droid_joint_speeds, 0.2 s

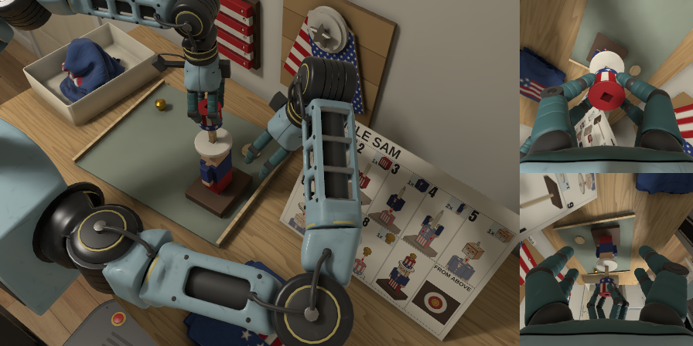R joints 90 83 -68 114 -65 94 45, 402 -298 300, 7 37 -93, -99 17 0, 87, tips 19 -52 131, 19 51 131, -19 51 131, -19 -52 132. L joints 118 -11 -103 64 -57 86 97, 430 -126 282, 0 -1 -100, 89 45 -1, 24, tips 20 20 129, 19 -21 130, -19 -22 130, -19 23 130. Torso joints 700. Base. Camera -70 -560 935, 51 32 -80, 53 -85 -1

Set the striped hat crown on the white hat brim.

[0.00, 0.00, 0.00, 0.00, 0.00, 0.00, 0.00, 0.22, 0.000, 0.000, 0.000, 0.000, 0.000, 0.000, 0.000, 0.000, 0.000, 0.000, 0.000, 0.000, -0.09, 0.01, -0.07, 0.11, -0.07, -0.15, 0.04, 0.92, 0.000, 0.000, 0.000, 0.000, 0.000, 0.000, 0.000, 0.000, 0.000, 0.000, 0.000, 0.000, 0.000, 0.000, 0.000, 0.00]
